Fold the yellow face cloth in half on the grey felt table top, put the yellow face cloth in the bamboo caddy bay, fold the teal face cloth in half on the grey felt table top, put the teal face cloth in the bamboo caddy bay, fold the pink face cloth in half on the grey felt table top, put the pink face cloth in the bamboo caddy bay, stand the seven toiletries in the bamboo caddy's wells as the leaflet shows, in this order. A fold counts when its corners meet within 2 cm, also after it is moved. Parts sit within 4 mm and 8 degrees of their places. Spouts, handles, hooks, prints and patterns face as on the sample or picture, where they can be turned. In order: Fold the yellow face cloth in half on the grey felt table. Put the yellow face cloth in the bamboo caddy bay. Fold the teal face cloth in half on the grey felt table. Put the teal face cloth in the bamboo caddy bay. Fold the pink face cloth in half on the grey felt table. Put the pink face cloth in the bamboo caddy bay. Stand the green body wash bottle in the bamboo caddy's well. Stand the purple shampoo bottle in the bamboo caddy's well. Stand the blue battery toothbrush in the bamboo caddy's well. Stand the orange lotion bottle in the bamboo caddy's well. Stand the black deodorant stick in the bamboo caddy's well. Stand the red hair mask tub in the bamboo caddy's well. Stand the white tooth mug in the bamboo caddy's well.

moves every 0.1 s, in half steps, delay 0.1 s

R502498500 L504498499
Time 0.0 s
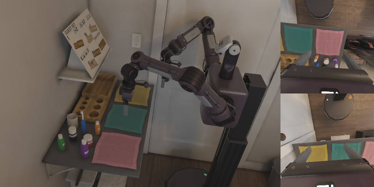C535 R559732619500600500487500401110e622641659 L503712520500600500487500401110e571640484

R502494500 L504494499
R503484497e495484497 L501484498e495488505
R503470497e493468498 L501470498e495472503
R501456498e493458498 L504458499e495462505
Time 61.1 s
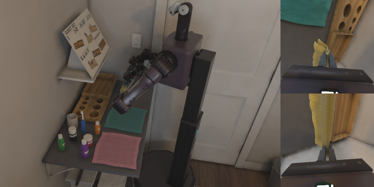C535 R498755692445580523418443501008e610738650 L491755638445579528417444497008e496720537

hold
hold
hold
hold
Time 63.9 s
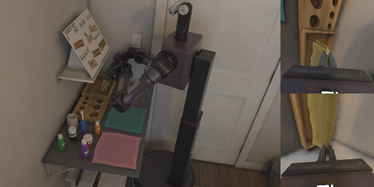C535 R464753696434571524426433497008e584739664 L456753643434571523426433496008e498723541

R500542500496502491500 L499542498495502489500
R504536500497502492500 L503536498496502491500
R503530498497502492500 L505530497497502492500
R502522499498502494500e489496509 L503522498
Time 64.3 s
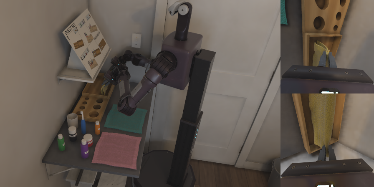C535 R463762697440577522421438499008e583739665 L456762643440577522421439500008e505728542

R502514499500502496500e492496510 L502514499498500497500
R503506501e493498504 L502506499
R503500501499500498500e494500502
hold
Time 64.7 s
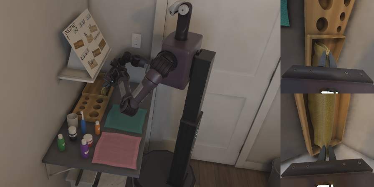C535 R463765697442579522419441500008e582738666 L456765643442579521420441500008e505729543

hold
L501498497
hold
hold
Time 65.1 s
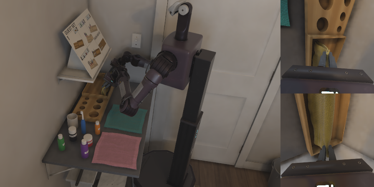C535 R463765697443579522419441501008e582738666 L456765643442579521420440500008e505729543

hold
hold
hold
hold
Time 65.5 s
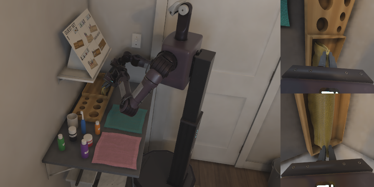C535 R463765697443579522419441501008e582738666 L456765643442579521420441500008e506729543

hold
hold
hold
hold
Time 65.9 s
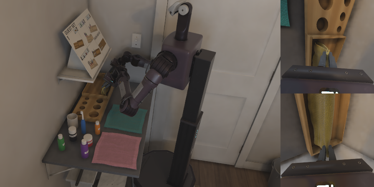C535 R463765697443579522419441501008e582738666 L456765643442579521420441500008e506729543

R500502500 L500502500
R497506499 L497506499501502497500
R496510500501500497500 L496510500500502496500
R494514502498502494500 L493514500500502496500
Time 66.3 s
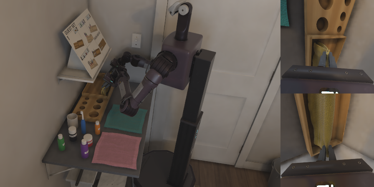C535 R462766697443579522419441501008e581738666 L455766643443579522419442501008e507730544

R491516501498502494500 L488516500500500496500
R488516500498500494500 L488518500498500494500
R488518500497500495500 L488518500497502495500
R488516500497502495500 L487516501497502495500
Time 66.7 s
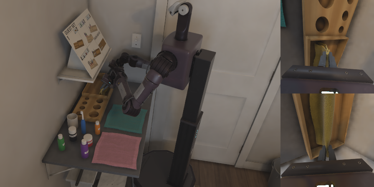C535 R460770697447582521416445502008e577737666 L452770644447582521417445502008e510732546

R487516501498502494500 L487516501498502494500
R486516500498502494500 L486516500498502494500
R486516500498502494500 L486516500498500494500
R484514501498500494500 L486516500498500494500
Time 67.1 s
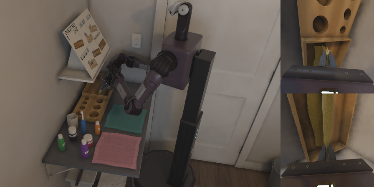C535 R457774697451585520414449504008e571735667 L449774644450584521414449504008e512733550

R484514501498500494500 L485514503498502494500
R485514503498502494500 L485514503497502492500
R485514503498502494500 L484512501498500494500e506500532
R482512502498500494500 L484512501497500495500
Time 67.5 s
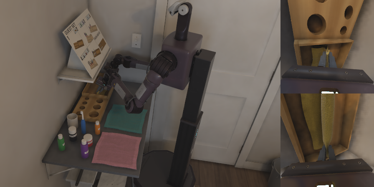C535 R453778698455587519412453505008e565733668 L445778645455587520412453506008e514733555

R482510502498500494500 L484512501497502495500
R484510501497502495500 L482510502498502494500
R484510501497502495500 L479510501498500494500
R482510502498500494500 L482510502498500494500
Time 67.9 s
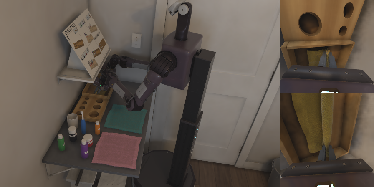C535 R448781699459589518410457507008e559730668 L441781645459589518410457507008e513732560

R484508501498500494500 L487508501497500495500
R488506500 L488506500498500497500
R494504502499502498500 L493504500
R497500499499500498500 L494500499499500498500
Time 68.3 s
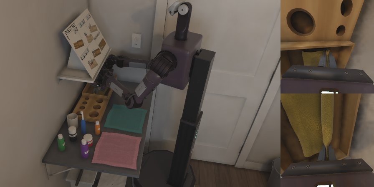C535 R445783699462591517409460508008e554726669 L437783646462591517408461508008e512731564

R499498498
hold
L502500499
hold
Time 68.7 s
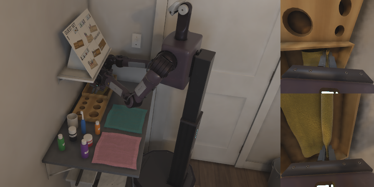C535 R444783699462591516408461508008e553726669 L436783646463591516408461508008e511731564

hold
R502502499 L502502499
R502506499500500500508 L502506499500500500508
hold
hold
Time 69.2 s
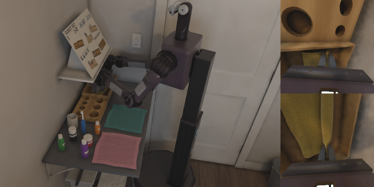C535 R444784699462591516408461508008e553726669 L436784646463591516408461508008e511731564

hold
R504502500
hold
R504502500500500500507 L503504498500500500508
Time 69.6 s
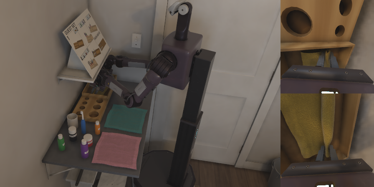C535 R444784699462591516408461508016e553726669 L436784646463591517408461508016e511731564

R500500500 L499502498
R497502499501500497508 L497502499499502498507
R496500500 L494502499
R497502499499500498507 L494502499500500500508
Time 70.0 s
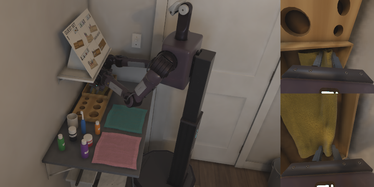C535 R443783699463591517408461508031e551725669 L435783646463591517408461508030e511730565

R494500499 L494500499
R494500499500500500507 L494502499500500500507
R493500500 L492500498
R494500499 L494502499
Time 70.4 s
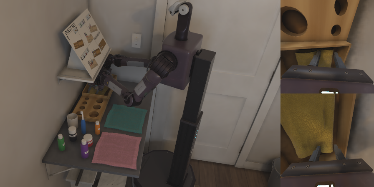C535 R441783700463591516408461508045e549723669 L434782646463591517408461508045e510730566

R494498499 L492502498
R494498499 L492500498
hold
R500500500
